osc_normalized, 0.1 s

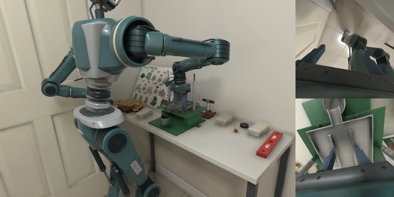R 399 -116 874, 0 -1 -100, 0 100 -1, 55. L 119 270 716, -3 -11 -99, 29 -95 9, 110. Base. Camera -377 -803 1239, 59 75 -30, 77 -63 -7

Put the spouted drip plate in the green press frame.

[0.000, 0.000, -0.003, -0.004, 0.001, 0.001, -0.24, 0.000, 0.000, 0.000, 0.000, 0.000, 0.000, -1.00, 0.000, 0.000, 0.000]
